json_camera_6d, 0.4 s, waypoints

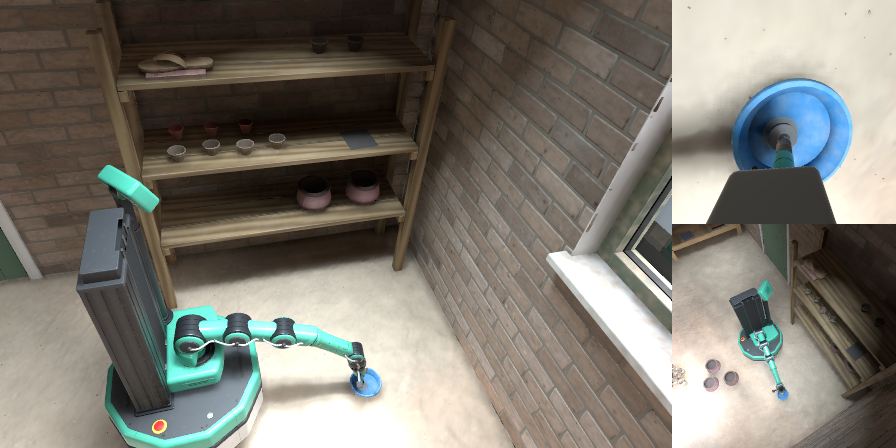R 117 694 2006, 16 72 68, 98 -21 -1, 0. Camera 1847, 5 -74 -67
{"arm": {"position": [0.117, 0.694, 2.006], "rotation": [-0.131, -0.667, 0.734, 0.978, -0.206, -0.013], "gripper": 0.000}}

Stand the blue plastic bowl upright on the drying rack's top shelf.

{"arm": {"position": [0.096, 0.638, 1.987], "rotation": [-0.134, -0.669, 0.731, 0.978, -0.210, -0.012], "gripper": 0.000}}
